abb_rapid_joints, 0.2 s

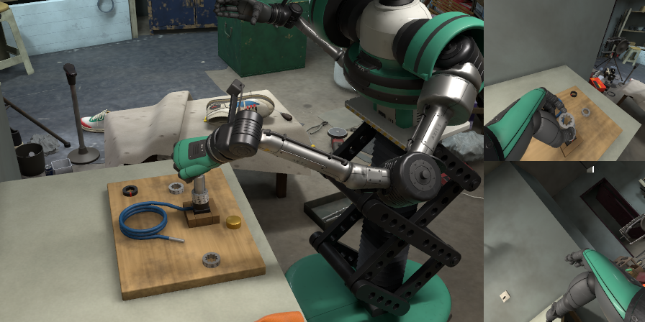R joints -25 -2 78 138 122 -55 13, 267 -433 1093, 77 63 0, 59 -72 35, 96, tips 15 -12 123, 21 106 124, 4 106 125, -13 107 122, -28 104 102. L joints 58 32 -28 81 81 -77 13, 593 115 968, -28 -56 -78, -91 42 3, 18, tips 15 -24 124, 15 -69 125, 6 -45 64, -10 -43 57, -21 -42 52. Torso joints 222. Base. Camera 920 1068 1583, -35 -78 -52, -91 41 0
T_ROB_R: MoveAbsJ [-25.3,-1.6,77.9,137.7,122.5,-55.5,12.8], vmax, fine, tool0;
T_ROB_R: g_MoveTo 96.0;
T_ROB_R: Set_thumb [14.9,-12.0,123.1];
T_ROB_R: Set_index [21.1,105.6,124.2];
T_ROB_R: Set_middle [3.9,106.3,125.3];
T_ROB_R: Set_ring [-12.6,106.7,121.6];
T_ROB_R: Set_little [-28.1,104.4,102.2];
T_ROB_L: MoveAbsJ [58.1,31.8,-27.7,81.4,80.5,-77.5,13.2], vmax, fine, tool0;
T_ROB_L: g_MoveTo 18.4;
T_ROB_L: Set_thumb [15.2,-23.5,124.4];
T_ROB_L: Set_index [15.0,-69.2,125.3];
T_ROB_L: Set_middle [6.3,-44.7,64.5];
T_ROB_L: Set_ring [-10.4,-42.9,57.2];
T_ROB_L: Set_little [-21.4,-41.5,52.1];
Set_torso [222.4];
Set_base [0.0,0.0,0.0];

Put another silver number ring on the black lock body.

T_ROB_L: MoveAbsJ [57.3,31.4,-28.2,83.3,79.9,-77.0,14.6], vmax, fine, tool0;
T_ROB_L: g_MoveTo 3.1;
T_ROB_L: Set_thumb [15.4,-29.8,123.3];
T_ROB_L: Set_index [15.3,-62.4,124.1];
T_ROB_L: Set_middle [6.3,-44.7,64.6];
T_ROB_L: Set_ring [-10.5,-42.9,57.1];
T_ROB_L: Set_little [-20.9,-41.5,52.3];
Set_base [0.0,-0.2,0.0];
